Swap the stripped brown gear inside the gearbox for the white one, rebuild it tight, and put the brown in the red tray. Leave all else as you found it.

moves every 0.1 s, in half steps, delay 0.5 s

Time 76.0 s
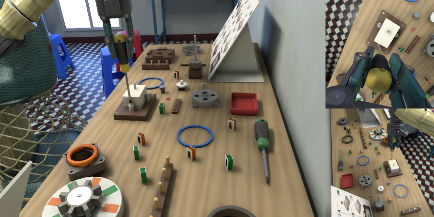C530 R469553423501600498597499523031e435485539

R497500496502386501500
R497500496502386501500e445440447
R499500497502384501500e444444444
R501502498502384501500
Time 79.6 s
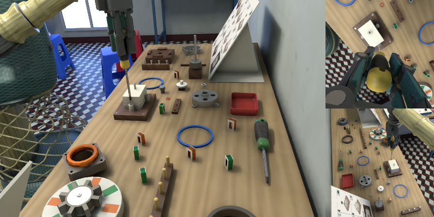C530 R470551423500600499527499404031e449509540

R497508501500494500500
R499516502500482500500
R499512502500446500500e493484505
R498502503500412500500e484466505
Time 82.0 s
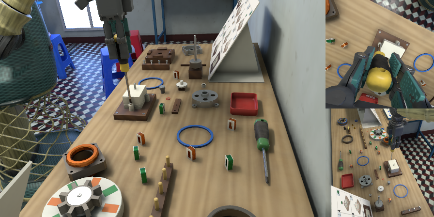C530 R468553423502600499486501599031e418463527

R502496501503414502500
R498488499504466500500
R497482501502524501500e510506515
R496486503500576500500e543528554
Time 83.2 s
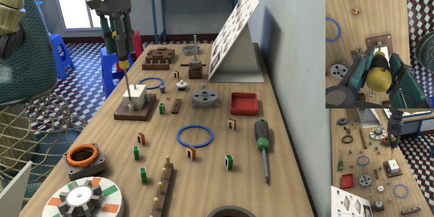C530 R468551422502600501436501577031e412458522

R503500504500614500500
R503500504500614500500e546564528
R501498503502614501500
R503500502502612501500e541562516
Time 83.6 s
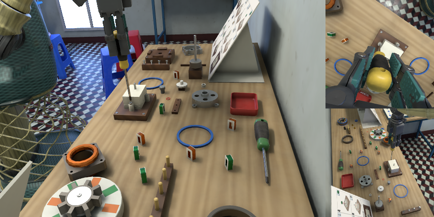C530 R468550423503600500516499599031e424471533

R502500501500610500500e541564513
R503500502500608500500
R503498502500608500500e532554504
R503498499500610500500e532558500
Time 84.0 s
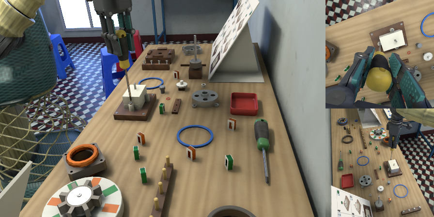C530 R469550423502600499585499552031e434484539

R503502499502610501500e530556499
R501500498503608499500e528550495
R499498497501610498500
R501500498500610500500e522544494
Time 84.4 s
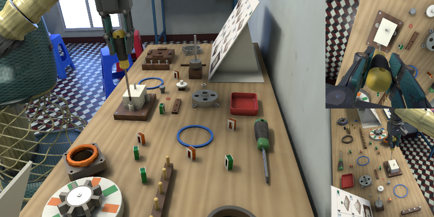C530 R469550423501600499596499473031e442497541

R501500498500602500500e522548494
R501500498500564500500
hold
hold
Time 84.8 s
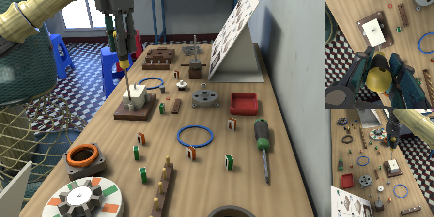C530 R470550423500600500547500411031e448508540

R497498501500500500500
R499502502
R499508502500494500500
R498514503500482500500
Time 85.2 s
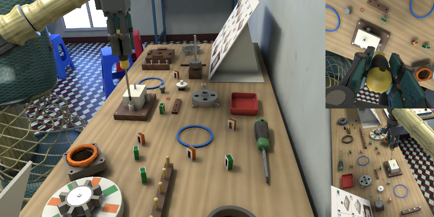C530 R470551422500600500489500401031e451514539

R498512503500446500500e494488506
R498504503500410500500e486470508
R498500503500394500500
R498498503500392500500e475450504
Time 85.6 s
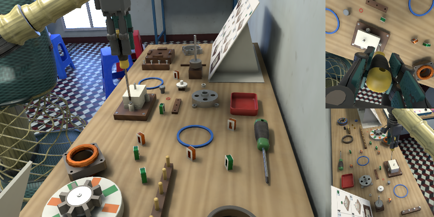C530 R470551423500600500489500401031e451514540

R496498503500392500500e476454503
R496498503500390500500
R496498503500390500500e470444497
R497498501502392501500e472448493
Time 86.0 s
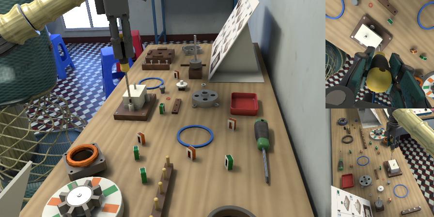C530 R470553423500600499537499407031e448508541

R497500501502392501500e469446490
R496498500502390501500e464440487
R494500499501388498500e461438483
R496500500500388500500
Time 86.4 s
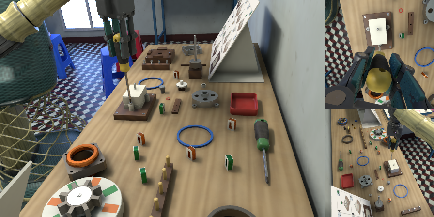C530 R469553424501600498593499463031e442497542

R496500500500386500500e457436474
R497500498502384501500
R497500496502386501500e452438459
R497500496502386501500e451440457
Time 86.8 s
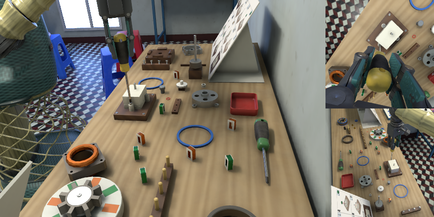C530 R469553423501600498591499542031e435485539

R499500497502386501500e448440453
R501500498502386501500e445440447
R501500498502384501500e442442440
R501500498504384500500e440444435
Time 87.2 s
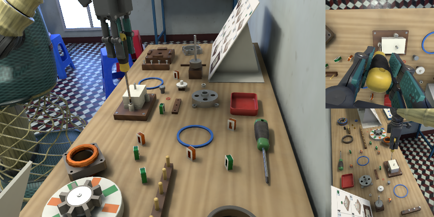C530 R468553423502600499528501596031e425471533

R501502498504386500500
R502502501503386502500e437452424
R502496501503414502500
R499488502503466502500
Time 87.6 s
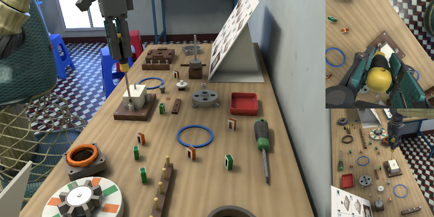C530 R468553422502600499446502584031e413459523

R497482501502524501500e513508518
R496488503500576500500e544528552
R498496503500606500500e560544565
R497500501500614500500
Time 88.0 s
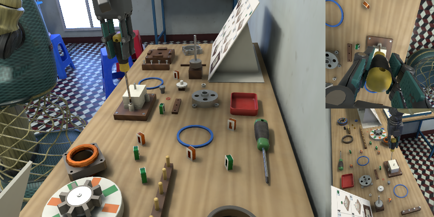C530 R469553422502600500401502516031e401449509

R497498501500614500500e563556560
R498496503500614500500
R500500504501614503500e560562552
R501500503501614503500
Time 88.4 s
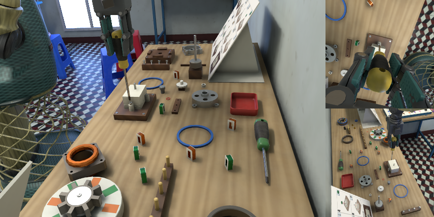C530 R468550422502600501410501543031e407454517

R501500503500614500500e556564540
R500498504500614500500
R502498505500616500500e549566532
R503500502500616500500e547568526
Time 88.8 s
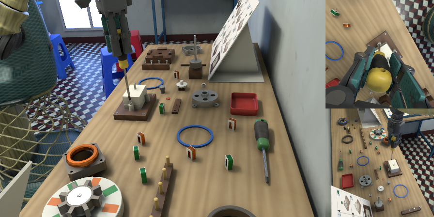C530 R468550422503600500474500596031e420466529

R503502502500614500500e545566518
R502500501502610501500e541560513
R502498501500608500500
R504498500500610500500e533556507
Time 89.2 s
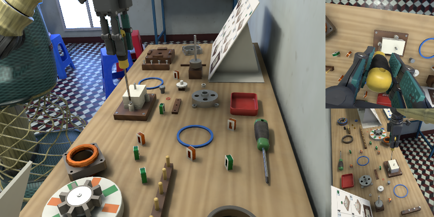C530 R468550423502600499556499583031e431479537

R503498502500610500500e533560507
R503500499501610498500e531556501
R501500498501610498500e527550497
R501500498502608501500e526550494
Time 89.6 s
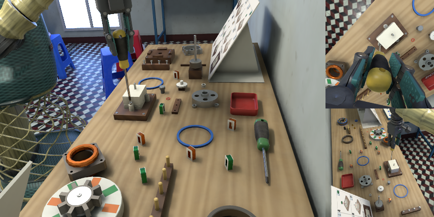C530 R469550423501600499599499514031e439492541

R501500498502608501500e524548493
R501500498500610500500e522546494
R499498497500602500500e520542493
R500498500500564500500
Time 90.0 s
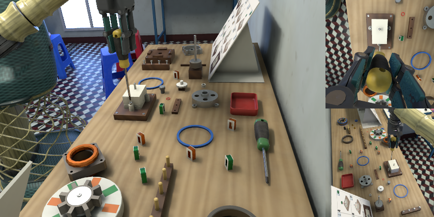C530 R470550423501600499578499437031e446504541

hold
hold
hold
R498510499500494500500
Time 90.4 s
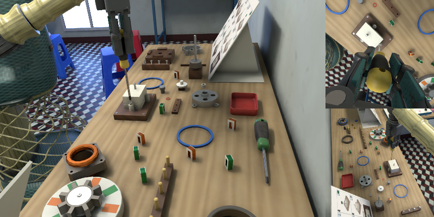C530 R470550423500600500508500400031e451515540

R498518499500482500500
R497512501500448500500e493486505
R498502503500412500500e486472508
R497500505500394500500
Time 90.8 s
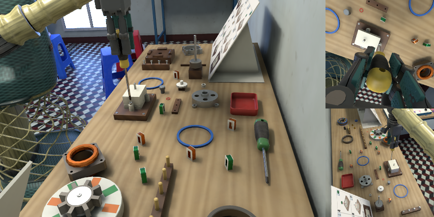C530 R470550423500600500489500401031e452515539

R498500503500390500500e476450507
R498500503502390501500e477454504
R498500503502392501500
R496500503502392501500e471446498
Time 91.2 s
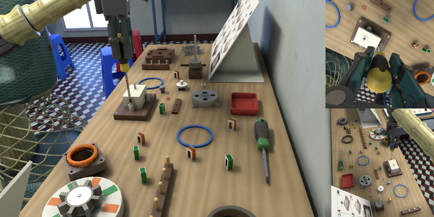C530 R470553423500600500517500401031e450513540

R496500503502390501500e471448495
R497500501502390501500e468444491
R496500500502390501500e467442489
R494500499502392501500
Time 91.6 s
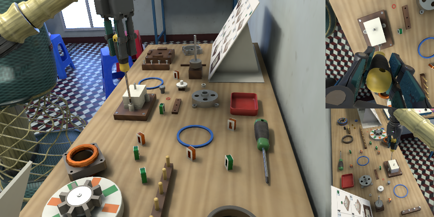C530 R469553423500600498583499445031e445502542

R496500500502392501500e462442481
R497500498502390501500e462444479
R497500498500388500500e457440474
R497500496502386501500e454436468
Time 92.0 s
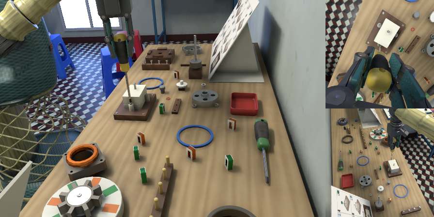C530 R469553424501600498597499523031e438490540

R497500496502384501500e451436461
R499500497502384501500e449436456
R499502497503386499500e447438452
R501500498503386499500
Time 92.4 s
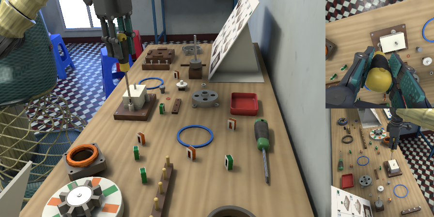C530 R468553423502600499550500587031e429477536

R501500498502386501500e441444442
R501498498502386501500e442450440
R502496501502386501500e438452434
R502492501502402501500e446460440
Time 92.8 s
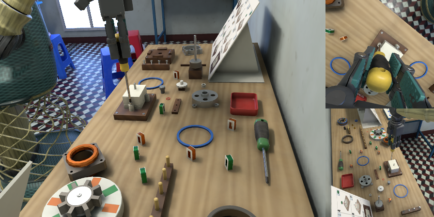C530 R468553422502600500467501594031e419464527

R500490500502434501500e463474459
R499488502502462501500e477486476
R502488501500478500500
R500488500500490500500
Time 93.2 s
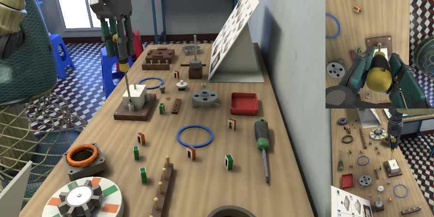C530 R469553422501600500407501537031e406453514

R499490502500506500500
R499488502500526500500
R499484502500548500500e523514533
R499478502500566500500e534522546
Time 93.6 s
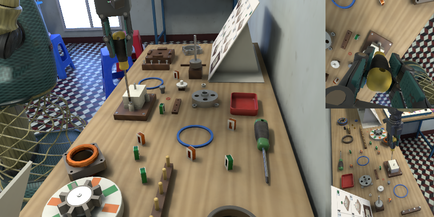C530 R469551422500600501400501492031e400449508

R500476504500582500500e542530556
R502480505500594500500e549538559
R508490511499602502500e557548562
R513498514499606502500e560556561
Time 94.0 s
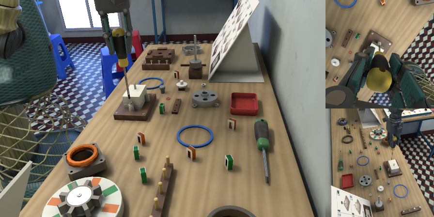C530 R469548422501600501400501503031e401450512

R513500514499610502500e560562556
R511500513499610502500e559564551
R512498516499610502500e554564546
R512500516500612500500e550564542
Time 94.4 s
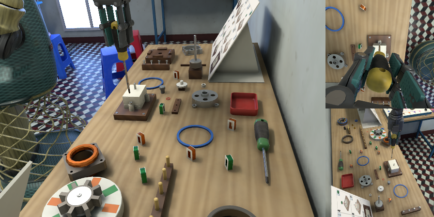C530 R469544423502600501422501562031e411458524

R512500516500612500500e547564535
R510500515500612500500e543562530
R512498516500612500500e540562527
R512498516500610500500e538560521
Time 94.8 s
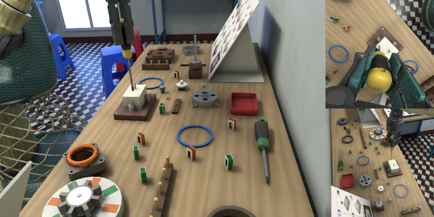C530 R472544426501600500492500600031e424471535

R513500514500608500500e535556519
R513500514500606500500e532554516
R511500513500606500500e529554514
R511500513501606498500e525552512
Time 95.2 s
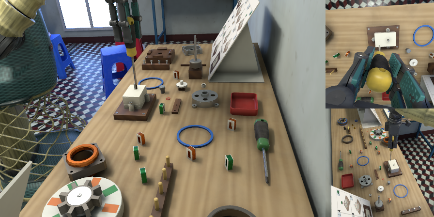C530 R474544429501600499568500573031e433485543

R511500513501606498500e524550511
R510498515500602500500e522548510
R510498515500596500500e518542508
R509502512500586500500e517540507
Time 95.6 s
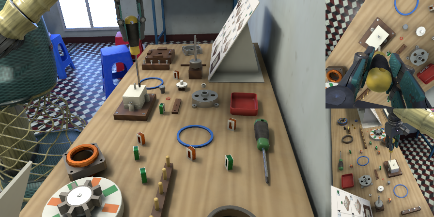C530 R477544432500600499600500501031e440497547

R504508505500572500500e514534503
R502516501500560500500e513532501
R500518500500554500500e513532501
R500520500500552500500e512528500
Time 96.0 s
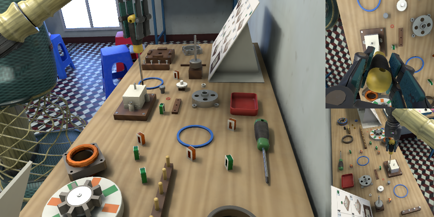C530 R479544435500600499573499431031e445507549

R500518500500548500500e510524499
R498516499500542500500e510524499
R500512500500530500500
R500506500500518500500
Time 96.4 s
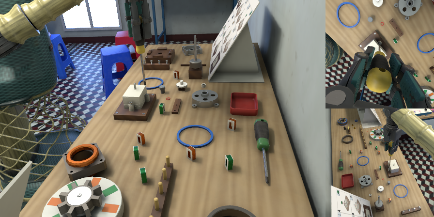C530 R481547436500600500529500404031e448515549

R498502499500508500500
hold
hold
hold
